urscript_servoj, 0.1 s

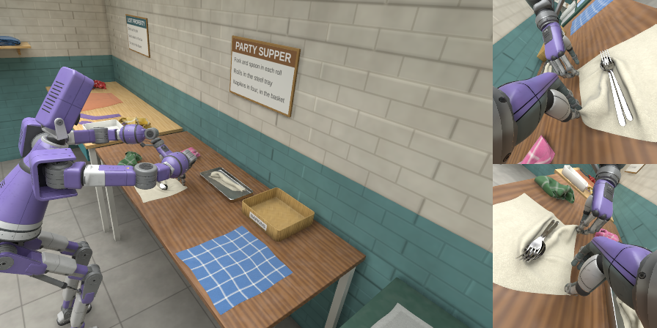R joints 114 26 -89 55 117 -60 -63, 648 -79 41, 6 1 -100, 15 99 2, 41, tips 15 19 125, 21 75 125, 4 74 125, -12 75 121. L joints 103 31 -68 72 88 -61 -39, 639 75 51, 11 1 -99, -33 94 -3, 0, tips 11 -40 124, 21 -49 125, 4 -51 126, -13 -47 122. Torso joints 343. Base. Camera -12 -1414 937, 57 68 -46, 79 -61 7
servoj([1.9974, 0.4532, -1.5575, 0.9665, 2.0498, -1.0432, -1.1011]) # right
rq_move(147) # right
set_thumb([0.015, 0.019, 0.125]) # right
set_index([0.021, 0.075, 0.125]) # right
set_middle([0.004, 0.074, 0.125]) # right
set_ring([-0.012, 0.075, 0.121]) # right
servoj([1.7947, 0.5334, -1.1799, 1.2557, 1.5434, -1.0635, -0.6845]) # left
rq_move(255) # left
set_thumb([0.011, -0.040, 0.124]) # left
set_index([0.021, -0.049, 0.125]) # left
set_middle([0.004, -0.051, 0.126]) # left
set_ring([-0.013, -0.047, 0.122]) # left
set_torso([0.343])
set_base([0.000, 0.000, 0.0000])

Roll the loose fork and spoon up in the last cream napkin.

servoj([1.9823, 0.3927, -1.5370, 0.8441, 2.0711, -1.1168, -1.2125]) # right
rq_move(146) # right
set_middle([0.004, 0.075, 0.125]) # right
servoj([1.7884, 0.5289, -1.1793, 1.2453, 1.5429, -1.0585, -0.6942]) # left
set_thumb([0.016, -0.052, 0.121]) # left
set_index([0.020, -0.041, 0.122]) # left
set_middle([0.004, -0.046, 0.123]) # left
set_ring([-0.012, -0.048, 0.122]) # left
